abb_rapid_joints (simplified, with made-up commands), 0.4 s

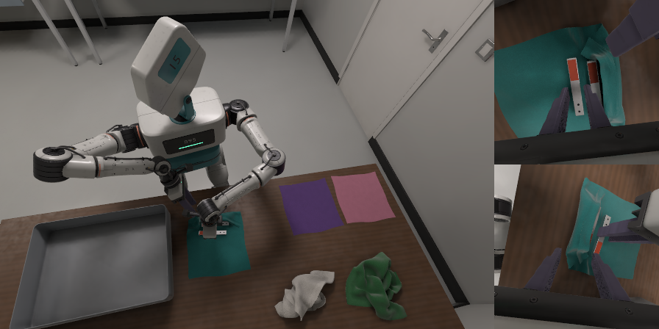R joints 137 31 -122 144 80 -49 29, 345 -63 886, 39 25 -88, 92 -13 37, 58. L joints 97 9 -94 85 97 -87 -34, 454 -12 838, 0 0 -100, -95 32 0, 28. Torso joints 249. Base. Camera 752 -38 1888, -46 23 -86, 35 93 6
T_ROB_R: MoveAbsJ [136.8,31.5,-122.0,143.8,80.2,-49.2,28.6], v10, fine, tool0;
T_ROB_R: g_MoveTo 57.6;
T_ROB_L: MoveAbsJ [96.8,9.3,-94.5,84.7,97.0,-87.4,-33.5], v10, fine, tool0;
T_ROB_L: g_MoveTo 28.0;
Set_torso [249.1];
Set_base [0.0,0.0,0.0];

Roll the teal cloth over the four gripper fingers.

T_ROB_L: MoveAbsJ [95.2,9.0,-95.3,84.5,95.5,-86.2,-33.5], v50, fine, tool0;
